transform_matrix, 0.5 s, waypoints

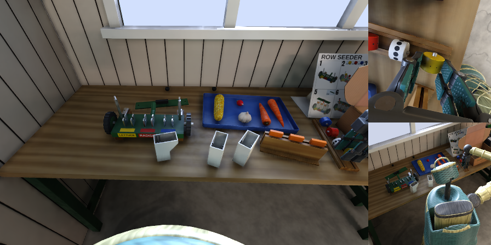R 651 -353 58, 0 1 -100, -98 -19 -1, 35. Base. Camera 128 31 495, 69 28 -67, 38 -93 0
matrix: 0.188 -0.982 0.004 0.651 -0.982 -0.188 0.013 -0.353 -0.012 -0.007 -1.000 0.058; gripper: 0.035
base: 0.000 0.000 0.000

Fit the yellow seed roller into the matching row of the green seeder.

matrix: 0.543 -0.839 0.038 0.638 -0.840 -0.542 0.019 -0.290 0.005 -0.042 -0.999 0.145; gripper: 0.027
base: 0.000 0.000 -0.001
